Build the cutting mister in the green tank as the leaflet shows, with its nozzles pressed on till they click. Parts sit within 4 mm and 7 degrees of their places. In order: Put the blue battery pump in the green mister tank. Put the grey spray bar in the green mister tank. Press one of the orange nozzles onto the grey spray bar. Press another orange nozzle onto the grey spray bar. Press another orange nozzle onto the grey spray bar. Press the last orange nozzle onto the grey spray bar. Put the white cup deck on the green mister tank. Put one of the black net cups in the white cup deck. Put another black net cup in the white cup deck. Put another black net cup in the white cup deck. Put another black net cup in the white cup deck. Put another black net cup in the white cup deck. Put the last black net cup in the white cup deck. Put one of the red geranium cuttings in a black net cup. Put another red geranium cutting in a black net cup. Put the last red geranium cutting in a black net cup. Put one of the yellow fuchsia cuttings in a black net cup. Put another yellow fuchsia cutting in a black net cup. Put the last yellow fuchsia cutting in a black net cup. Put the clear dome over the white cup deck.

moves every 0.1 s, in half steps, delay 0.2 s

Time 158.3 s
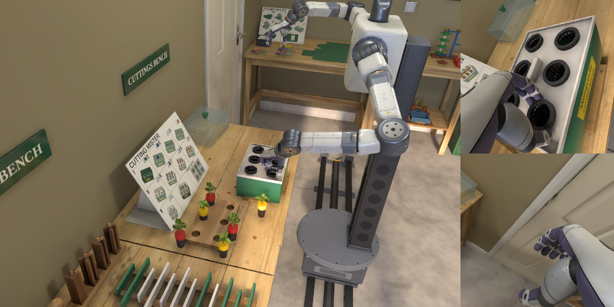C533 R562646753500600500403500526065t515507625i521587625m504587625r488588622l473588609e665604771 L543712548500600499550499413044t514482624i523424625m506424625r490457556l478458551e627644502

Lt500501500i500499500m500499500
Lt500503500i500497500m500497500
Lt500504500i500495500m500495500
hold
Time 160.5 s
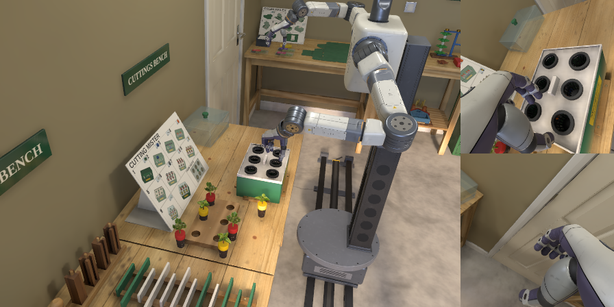C533 R562647753500600500403500526065t515507625i521587625m504587625r488588622l473588609e665604770 L543690547500600499550499413055t515488624i524418625m506418625r490460566l478461560e629638498

B500543500
B500552500
B500560500
B500566500
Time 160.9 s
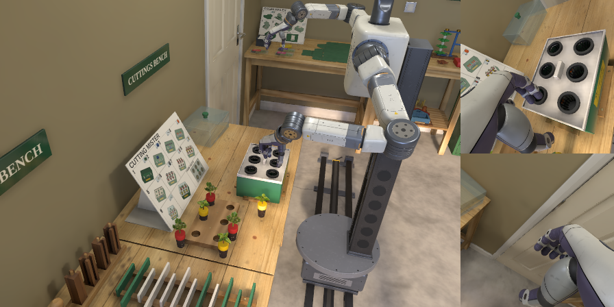C533 R558647740500600500403500526065t515507625i521587625m504587625r488588622l473588609e662604760 L539690534500600499550499413055t515488624i524418625m506418625r490460566l478461560e626638488

B501570500
B501571500
B500570500
B499569500
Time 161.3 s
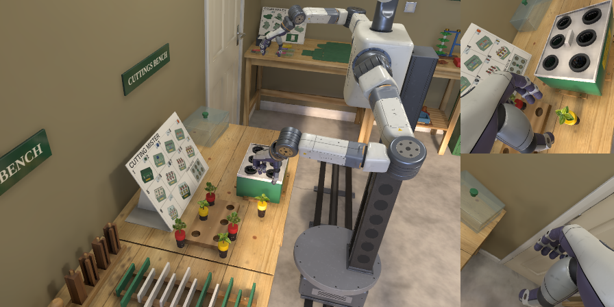C533 R550646709500600500403500526065t515507625i521587625m504587625r488588622l473588609e653604728 L531690504500600499550499413055t515488624i524418625m506418625r490460566l478461560e617638455

B500566499
B501560499
B500552500
B500543500
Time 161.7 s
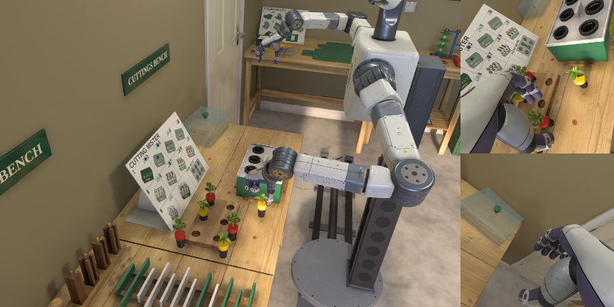C533 R543646683500600500404500526065t515507625i521587625m504587625r488588622l473588609e646604702 L524690478500600500550500413055t515488624i524418625m506418625r490460566l478461560e610638430

B500533500
B500522500
B500511500
hold
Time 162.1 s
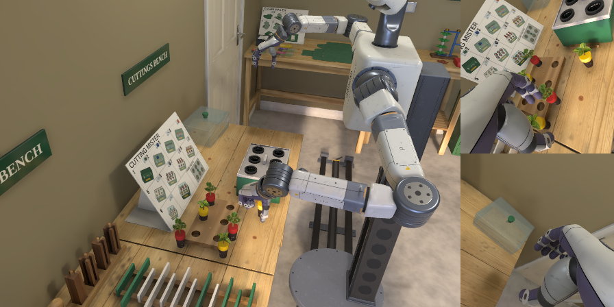C533 R539646669500600500404500526065t515507625i521587625m504587625r488588622l473588609e642604687 L520691464500600500550500413055t515488624i524418625m506418625r490460566l478461560e606638415

hold
hold
hold
hold
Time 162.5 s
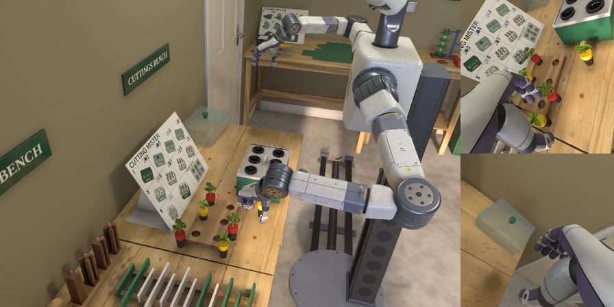C533 R539647669500600500404500526065t515507625i521587625m504587625r488588622l473588609e642604687 L520690464500600499550499413055t515488624i524418625m506418625r490460566l478461560e606638415

hold
hold
hold
L485502524502500498500t500504500i500496500m500496500
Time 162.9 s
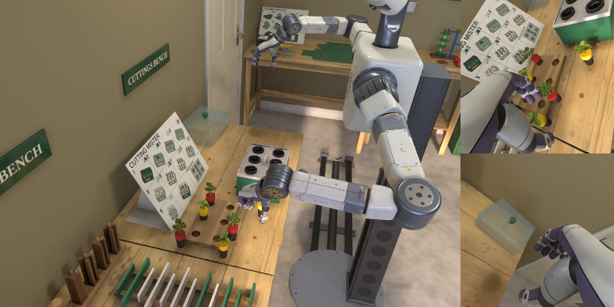C533 R539646669500600500404500526065t515507625i521587625m504587625r488588622l473588609e642604687 L520691463500600499550499413055t515488624i524418625m506418625r490460566l478461560e606638415

L469506547504500496500t500507500i500493500m500493500
L454510571506500494500
L448512579506500492500t500503500m500497500
L450512577506500492500
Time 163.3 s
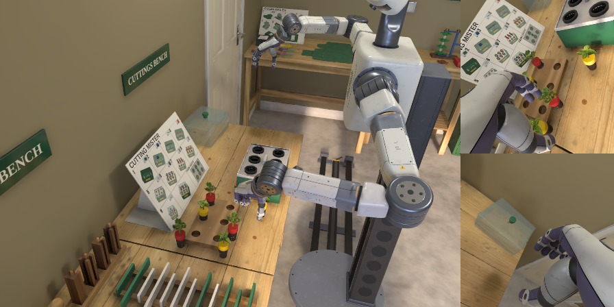C533 R539646669500600500404500526065t515507625i521587625m504587625r488588622l473588609e642604687 L515692472503600502549500413067t515494624i524412625m506412625r490460566l478461560e596635414

L455508565506498494500e432524523
L461508563508498496500e455574539
L456510575508498494500e451596555
L446514585508500492500e435586565
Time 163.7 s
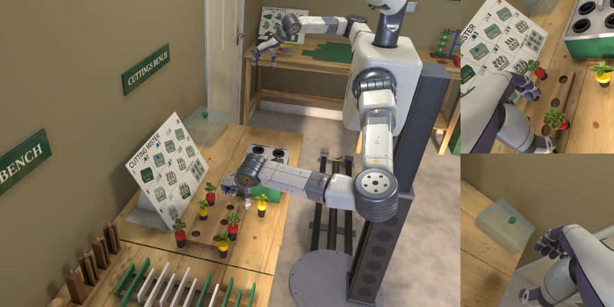C533 R539647669500600500404500526065t515507625i521587625m504587625r488588622l473588609e642604687 L506694486508600506550501413068t515495624i524412625m506412625r490460566l478461560e581637417

L440514593508500492500e426578574
L438512593508500492500
L442512593508500492500
L444512591508500494500
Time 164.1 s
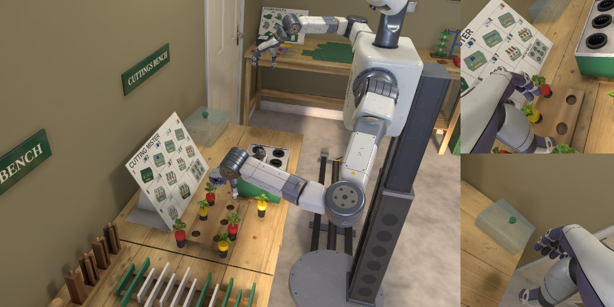C533 R539647669500600500404500526065t515507625i521587625m504587625r488588622l473588609e642605687 L495696504513598511550503414069t515495624i524412625m506412625r490460566l478461560e567653432

L446516589508500494500
L446522585506498494500
L459534561504498494500
L477544534
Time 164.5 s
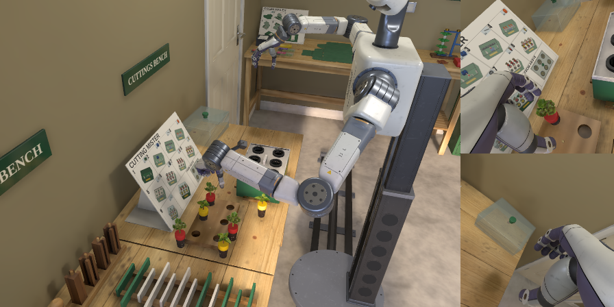C533 R539646669500600500404500526065t515507625i521587625m504587625r488588622l473588609e642605687 L485700522519597516550505414069t515495624i524412625m506412625r490460566l478461560e554661449

L494534510502500500500
L500514502
hold
hold
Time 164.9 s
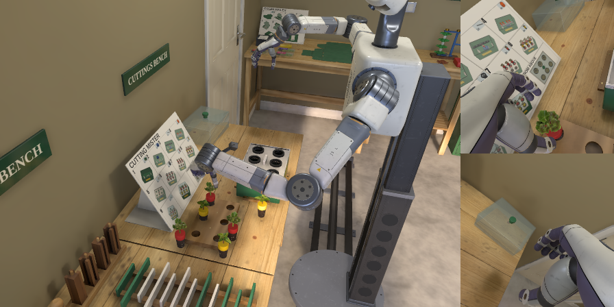C533 R539646669500600500404500526065t515507625i521587625m504587625r488588622l473588609e642605687 L482706526520596517551505414069t515495624i524412625m506412625r490460566l478461560e552663455

hold
L500524500
L500548498
L500570498
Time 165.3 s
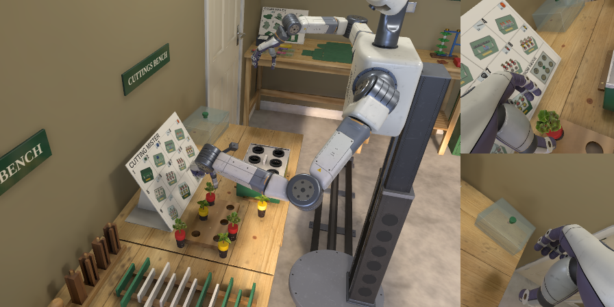C533 R539647669500600500404500526065t515507625i521587625m504587625r488588622l473588609e642605687 L482707526520596517551505414069t515495624i524412625m506411625r490460566l478461560e553664455

L498570500t500494500i500506500m500506500
L500564500t500498500i500501500m500501500
L500548500t501494500i500503500m500503500r500500498l501500499
L500536500t500491500i500510500m500510500r500499500l501500500
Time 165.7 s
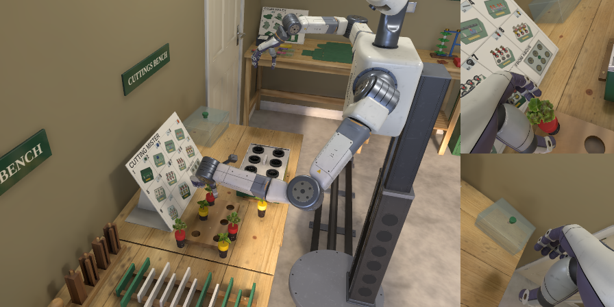C533 R539646669500600500404500526065t515507625i521587625m504587625r488588622l473588609e642605687 L482720526520596517551505414062t515492624i524415625m506415625r490460566l478461560e554667459

L500526500t500498500i500502500m500502500
L500516500t500492499i500504500m500504499r500500499l500500499
Lt500497500i500505500m500505500r500501500l500501500
Lt500496500i500505500m500505500
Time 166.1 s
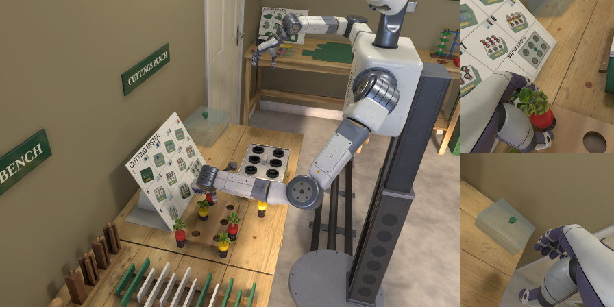C533 R539646669500600500404500526065t515507625i521587625m504587625r488588622l473588609e642605687 L482726526520596517551505414052t515485624i524419625m506419625r490460566l479461559e554669461

L500500500t500497500i500505500m500505500r500500501l500500501
Lt500496500i500505500m500505500
Lt500496500i500505500m500505500
Lt500496500i500505500m500505500
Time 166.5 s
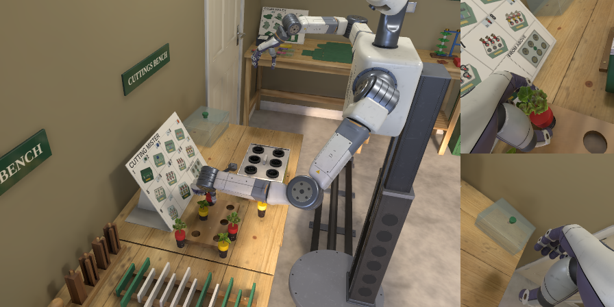C533 R539646669500600500404500526065t515507625i521587625m504587625r488588622l473588609e642605687 L482726526520596517551505414039t515480624i524427625m506427625r490460566l479461560e554669461

Lt500496500i500505500m500505500
Lt500496500i500505500m500505500
Lt500499500i500501500m500501500
Lt500493499i499503499m500502499r500500499l500500499
Lt501487497i499505498m500504498r500500497l500500497
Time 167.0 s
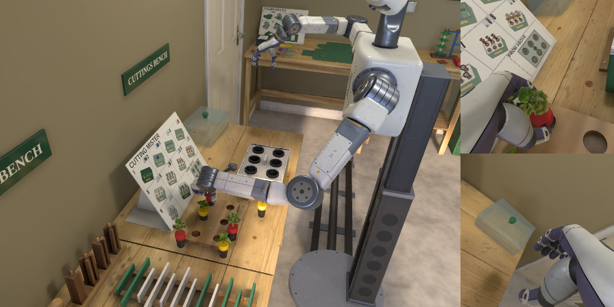C533 R539646669500600500404500526065t515507625i521587625m504587625r488588622l473588609e642605687 L482726526520596517551505414031t515478625i524432626m506432626r490460566l479461560e554669461

Lt501485496i499507498m500506497l501500497
L500496500m500506498r500500497
L500478500t501486497i499508498m500507498r500500497l501499497
L500456502r500500497
